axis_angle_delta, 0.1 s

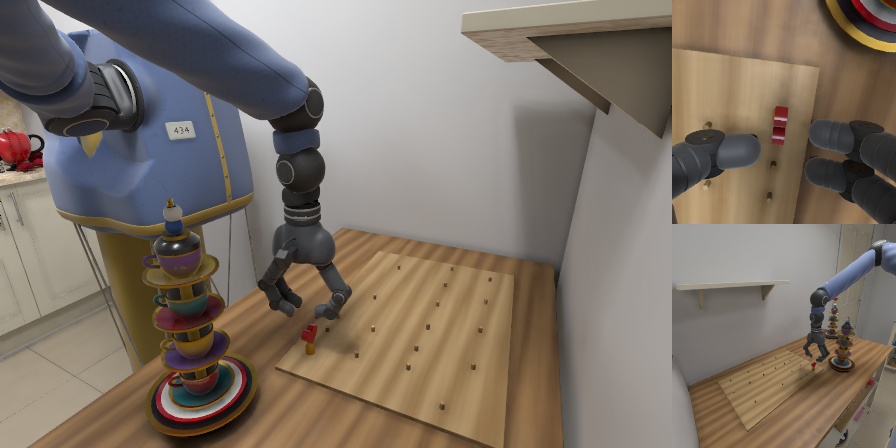R 607 -176 98, -1 -1 -100, -99 -16 1, 32, tips 0 -28 158, 15 26 160, -15 27 160. Base. Camera 954 -622 475, -50 79 -35, 85 53 -1

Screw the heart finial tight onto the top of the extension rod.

position: 0.1 0.1 -1.5; rotation: 0.47 -0.80 0.38 0.6; gripper: 3.2; thumb: 0.0 0.0 0.1; index: 0.0 0.1 0.0; middle: 0.0 0.0 0.0
base: 0.0 0.0 0.0
